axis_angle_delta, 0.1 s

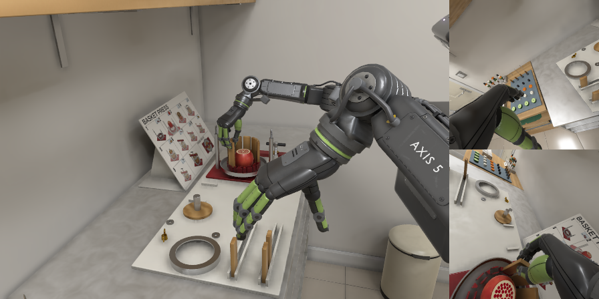R 546 -490 148, 1 1 -100, 77 63 2, 5, tips 15 37 124, 24 56 126, 7 58 125, -10 43 56, -22 42 51. L 405 247 318, 0 -1 -100, -100 -1 0, 96, tips 15 12 123, 21 -106 124, 4 -106 125, -13 -107 122, -28 -104 102. Base. Camera 436 693 626, 10 -92 -39, -99 -10 -4

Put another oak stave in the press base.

right position: -0.1 -0.1 -1.1; rotation: -0.23 -0.97 0.03 0.1; gripper: 0.0; thumb: 0.3 1.7 -0.6; index: -0.2 -1.0 -0.4; middle: -0.1 -0.7 -0.3; ring: 0.0 0.0 0.0; little: 0.0 0.0 0.0
left position: 0.0 0.0 0.0
base: 0.0 0.0 0.0
